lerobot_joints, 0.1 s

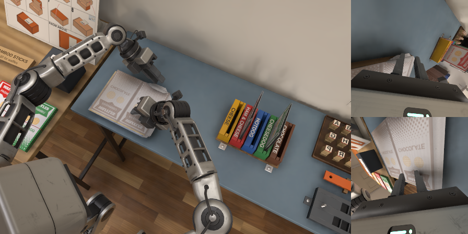R joints 93 10 -95 69 -53 58 -143, 481 121 50, -14 65 -74, 16 -73 -67, 26. L joints 84 32 -74 51 114 -76 28, 620 156 58, 14 -65 -74, 16 -73 67, 26. Torso joints 194. Base. Camera 254 -224 906, 32 26 -91, 63 -77 0
{"right_j1.pos": 92.8, "right_j2.pos": 9.6, "right_j3.pos": -95.1, "right_j4.pos": 69.2, "right_j5.pos": -53.2, "right_j6.pos": 57.8, "right_j7.pos": -143.4, "right_grip.pos": 24, "left_j1.pos": 83.8, "left_j2.pos": 31.5, "left_j3.pos": -73.8, "left_j4.pos": 50.9, "left_j5.pos": 114.4, "left_j6.pos": -75.9, "left_j7.pos": 27.6, "left_grip.pos": 23, "t1.pos": 193.8, "forward.pos": 0.0, "left.pos": 0.0, "turn_left.pos": 0.0}

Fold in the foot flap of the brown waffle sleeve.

{"right_j1.pos": 94.2, "right_j2.pos": 10.6, "right_j3.pos": -94.8, "right_j4.pos": 71.7, "right_j5.pos": -53.2, "right_j6.pos": 57.7, "right_j7.pos": -141.5, "right_grip.pos": 24, "left_j1.pos": 82.9, "left_j2.pos": 32.0, "left_j3.pos": -73.6, "left_j4.pos": 51.1, "left_j5.pos": 114.2, "left_j6.pos": -75.4, "left_j7.pos": 27.0, "left_grip.pos": 23, "t1.pos": 194.4, "forward.pos": 0.0, "left.pos": 0.1, "turn_left.pos": 0.0}
